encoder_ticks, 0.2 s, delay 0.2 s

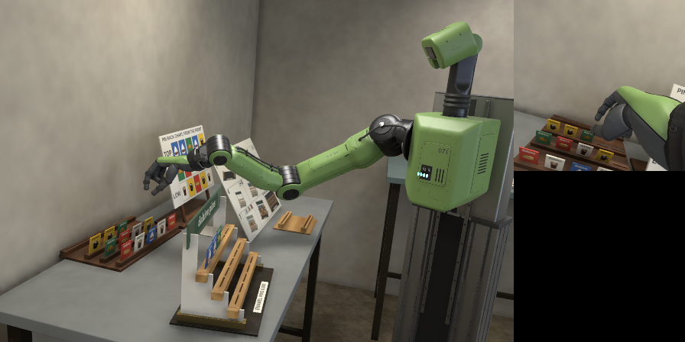R joints 34 46 84 -75 63, 608 -582 182, 42 -22 -88, 31 -88 37, 0, tips 20 41 124, 21 68 125, 5 34 76, -9 33 67. Torso joints 630. Base. Camera 1264 495 552, -68 -69 -23, -72 69 7
2430,2566,3006,1198,2760,0,20,41,124,21,68,125,5,34,76,-9,33,67,630,0,0,2048

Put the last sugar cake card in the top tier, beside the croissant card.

2438,2568,3007,1191,2756,0,20,41,124,21,68,125,5,34,77,-9,32,67,583,0,0,2048
